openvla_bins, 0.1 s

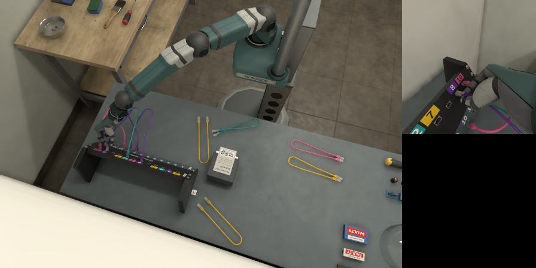R -406 43 1203, 4 87 50, -97 -9 23, 2, tips 14 33 124, 16 56 125, 7 44 62. Base. Camera 2090, -5 -38 -93

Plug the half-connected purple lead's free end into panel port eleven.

129 128 128 128 128 128 0 128 128 128 128 128 128 128 128 128 128 128 128
